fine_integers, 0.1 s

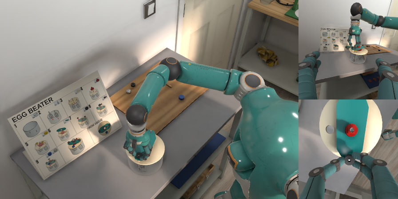R 523 -88 141, 0 0 -100, -92 39 0, 15, tips 0 -16 145, 12 16 146, -12 16 147. L 454 196 197, 36 -93 -7, -93 -37 0, 126, tips 0 75 145, 12 -74 147, -12 -74 147. Base. Camera 574 609 1170, -9 -69 -72, -99 14 0
52263,-8759,14131,-17353,26187,-38,1484,0,-1577,14501,1151,1645,14633,-1151,1588,14658,45351,19611,19739,15391,-10515,14377,12610,0,7515,14544,1151,-7409,14652,-1151,-7409,14653,0,0,0

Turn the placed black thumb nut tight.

52141,-8944,14130,-10175,29730,-36,55,0,-855,14220,1151,1134,14466,-1151,939,14409,45350,19609,19720,15393,-10515,14376,12610,0,7516,14544,1151,-7410,14652,-1151,-7410,14652,-4,-2,-1
